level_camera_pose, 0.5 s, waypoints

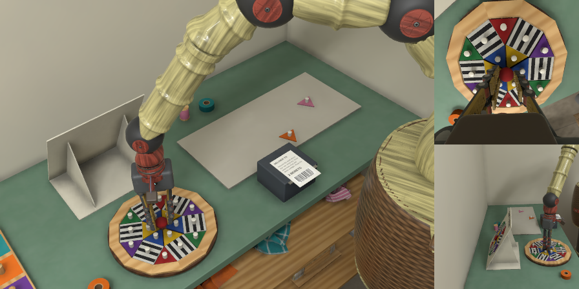R -188 1009 824, 0 100 0, 99 0 14, 29. Camera 1066, -3 68 73, 100 5 0
R453752456500600500599500514029

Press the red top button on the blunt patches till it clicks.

R453752456500600500599500514021
